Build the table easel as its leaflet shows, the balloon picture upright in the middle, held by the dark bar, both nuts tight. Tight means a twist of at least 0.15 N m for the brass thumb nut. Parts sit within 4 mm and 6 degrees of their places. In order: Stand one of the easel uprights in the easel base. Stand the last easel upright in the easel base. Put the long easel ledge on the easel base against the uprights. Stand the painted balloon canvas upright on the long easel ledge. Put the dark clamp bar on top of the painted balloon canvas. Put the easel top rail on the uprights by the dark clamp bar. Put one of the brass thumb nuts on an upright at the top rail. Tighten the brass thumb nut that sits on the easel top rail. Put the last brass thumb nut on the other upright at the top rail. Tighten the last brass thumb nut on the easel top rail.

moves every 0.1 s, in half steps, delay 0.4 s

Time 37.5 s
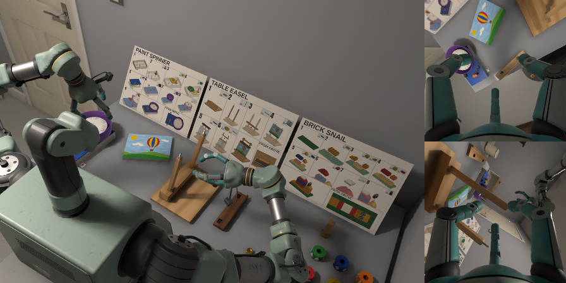C545 R509722440408524531474404498052t500466646i529517646m470517646e566716352 L419698480520595522573500432092t500554646i546473647m454473646e341662452

R523472490549480459500 L484612469497564520500
R524472492549478459500 L484616469497564518500
R524472492549478459500 L482618469495564518500
R524472492546478461500 L482614469493562516500
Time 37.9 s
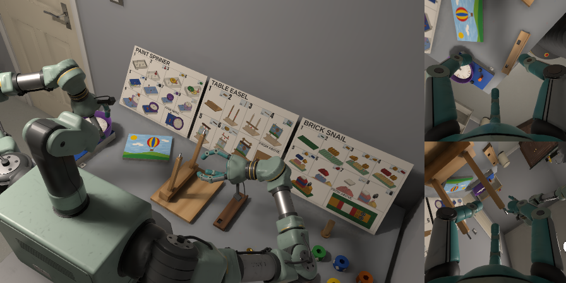C545 R513717439412536532454418467052t500466646i529517646m470517646e570709352 L416714475514598514542507410092t500554646i546473647m454473646e340666452

R518480493532484472500 L486582477495544512500
hold
hold
hold
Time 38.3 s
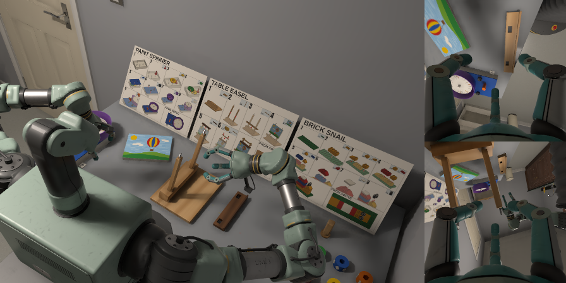C545 R517714439418547533443444440052t500466646i529517646m470517646e573703351 L413734470507599507506507400092t500554646i546473647m454473646e340672452

hold
R508488495515492487500 L493540486498522504500
R518478493530484472500 L489582479495542508500
R526470492544478461500 L484616473493552511500
R528470492545476457500 L486618477493544509500
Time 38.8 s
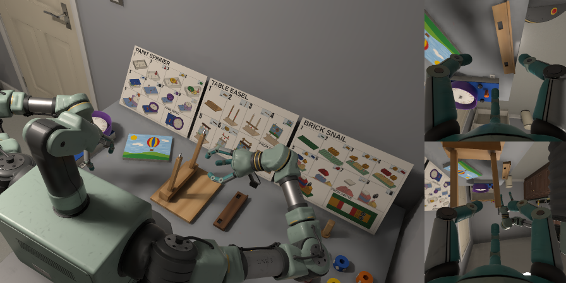C545 R518712438420550533442452434052t500466646i529517646m470517646e574701351 L412740468505600505495506400092t500554646i546473647m454473646e341674452

R528468492545474457500 L489600485496528506500
R529468490543474455500 L495576490
R529466490543472453500 L498542496
R529466490541472453500
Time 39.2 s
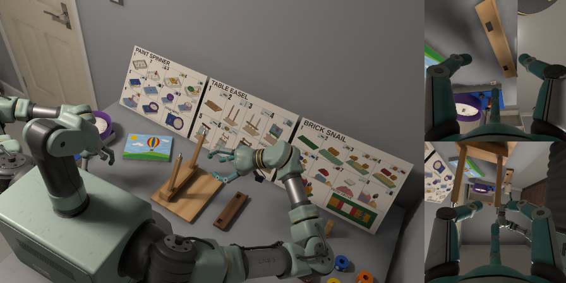C545 R522709438426557536443477421052t500466646i529517646m470517646e576696350 L410755465501600501472501404092t500554646i546473647m454473646e342679452

R529464490541470453500
R531464490539470453500
R531462490539470451500
R533462490537472451500
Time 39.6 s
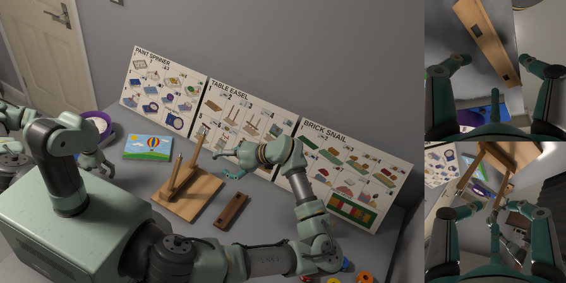C545 R527704437437566541455512411052t500466646i529517646m470517646e579690348 L410765464499600500466500406092t500554646i546473647m454473646e344683453

R533460490537472449500
R533460490535472450500
R531458488533470448500
R533458488531470448500
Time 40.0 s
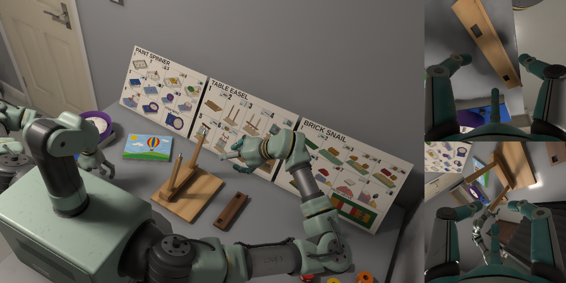C545 R532699436447571546475538411052t500466646i529517646m470517646e580685346 L410765464500600500466500406092t500554646i546473647m454473646e344683453

R531456488529470448500
R533454486529470446500
R531452484527470446500
R533452484526470444500
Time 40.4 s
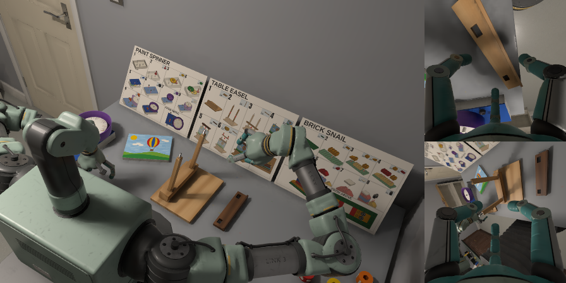C545 R539692434462575553508560421052t500466646i529517646m470517646e582676342 L410765464500600500466500406092t500554646i546473647m454473646e344683453

R533450484524470444500
R533450484524472442500 L500498498
R531448482522472442500
R531448480520474441500
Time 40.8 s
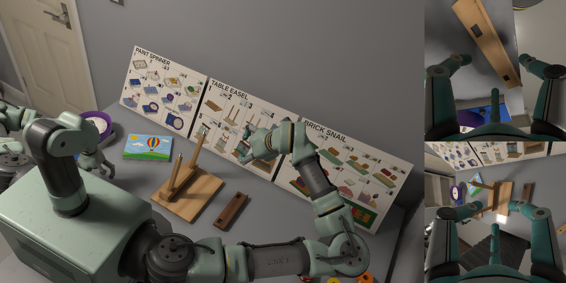C545 R545685432476576560541564435052t500466646i529517646m470517646e583670338 L410765464500600500466500406092t500554646i546473647m454473646e344683453

R531446478518474441500
R531444478516474439500
R528444476514476439500
R528442474514476437500
